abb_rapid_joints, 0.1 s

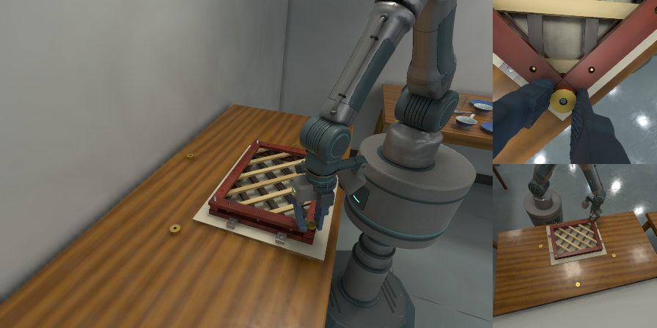R joints -35 29 119 3 38 -65, 387 262 72, -10 -3 -100, -99 -13 10, 26. Torso joints 202. Base. Camera 585 742 576, -3 -83 -56, -100 3 2
MoveAbsJ [-35.3,28.7,118.8,3.0,37.8,-64.8], vmax, fine, tool0;
g_MoveTo 26.2;
Set_torso [202.1];
Set_base [0.0,0.0,0.0];

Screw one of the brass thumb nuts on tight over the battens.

MoveAbsJ [-34.7,28.7,119.0,6.4,36.7,-44.2], vmax, fine, tool0;
g_MoveTo 16.8;
